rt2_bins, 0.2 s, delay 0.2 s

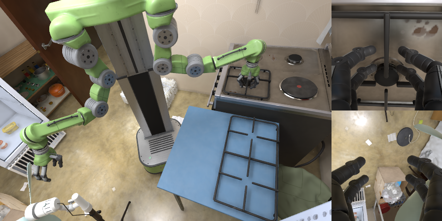R 387 -536 888, 25 -27 -93, 89 -32 33, 69, tips 18 -43 147, 18 42 147, -18 42 147, -18 -42 147. L 169 627 879, -2 5 -100, -58 -81 -3, 35, tips 19 26 146, 18 -26 146, -18 -25 146, -18 26 146. Base. Camera 851 86 1659, -64 2 -76, 22 96 -16

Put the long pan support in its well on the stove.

0 128 128 128 128 128 128 114 128 128 128 128 128 128 128 128 128 128 128 128 136 127 147 134 125 128 193 128 125 128 128 131 128 128 132 128 128 126 128 128 128 128
